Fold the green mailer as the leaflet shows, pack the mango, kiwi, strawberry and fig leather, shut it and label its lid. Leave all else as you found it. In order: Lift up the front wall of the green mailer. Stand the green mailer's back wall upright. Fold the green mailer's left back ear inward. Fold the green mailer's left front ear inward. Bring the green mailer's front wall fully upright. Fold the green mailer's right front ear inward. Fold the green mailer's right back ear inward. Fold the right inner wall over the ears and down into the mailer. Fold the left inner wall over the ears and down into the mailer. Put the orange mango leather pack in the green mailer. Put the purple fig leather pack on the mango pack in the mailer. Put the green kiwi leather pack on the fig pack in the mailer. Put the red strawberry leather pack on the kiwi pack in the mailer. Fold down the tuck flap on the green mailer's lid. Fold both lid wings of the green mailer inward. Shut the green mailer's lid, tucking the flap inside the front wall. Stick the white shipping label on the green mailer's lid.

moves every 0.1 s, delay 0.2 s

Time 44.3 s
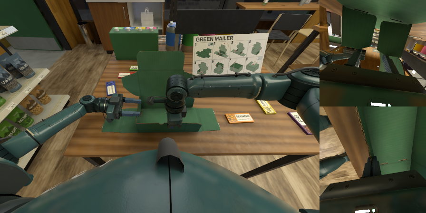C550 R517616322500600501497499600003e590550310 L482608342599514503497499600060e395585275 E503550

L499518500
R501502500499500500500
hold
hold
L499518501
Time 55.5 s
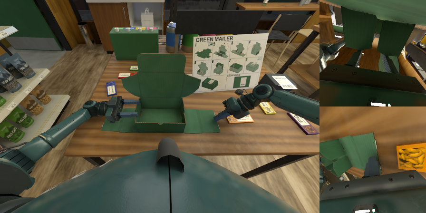C550 R572626339443582500582557499000e629559273 L482608341600497499501497600059e402592274 E503550

R487475501500500505500 L509519501
R480467501500500506500 L501517501497499506500
R474464502500500507500
R471469502499500506510
R466477501499500504500
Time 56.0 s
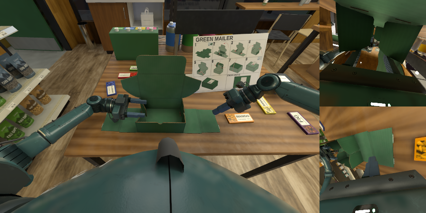C550 R565612339437578501578563500000e630555272 L488609341599511499502499600065e400589277 E503550

R463487502500500501522
R466498502500500496500
R470506502499500490516e487497522
R474509502499500486500e485493525
R478508502500500486510
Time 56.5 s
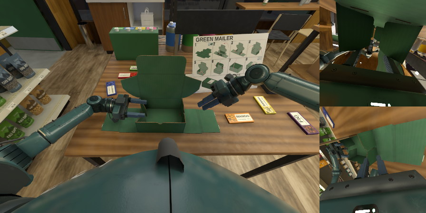C550 R547604339437578500577563499027e627555278 L488609341599511499502499600065e400589277 E503550

R482506501500500489500
R485505502500500493500 L496515502
R487505502 L493513502
R488506502499500499500 L490511502499498504506
R488506501499500498500 L488510502
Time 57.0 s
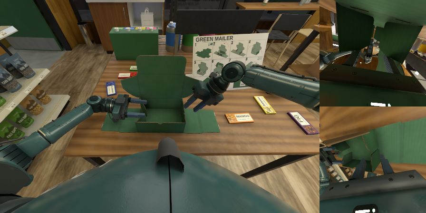C550 R536607339453588500588547499042e619552290 L488609341599511498502499600065e400589277 E503550

R489507501500500497500 L487509501498499503500
R490509501500500496500
R493510502500500494500 L495511501
R494511501500500491500
R496511501500500489500
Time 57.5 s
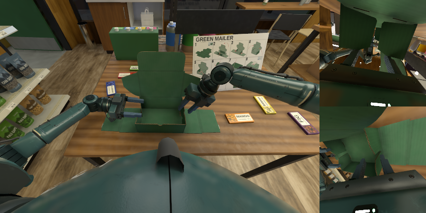C550 R531611339458591500591542499042e614553294 L485608341599512499501499600070e398588276 E503550

R498507501500500492500
hold
L497511501
hold
hold
hold
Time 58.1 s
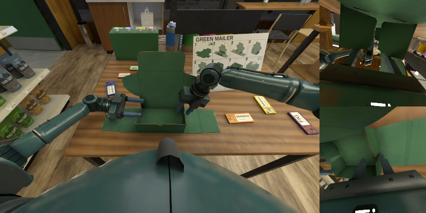C550 R530614339469595500595531499042e609553299 L485608341599512499501499600070e398587276 E503550

R499501502
R499502502
hold
R499501501499500500500
hold
R500501501
R501503501502500497496
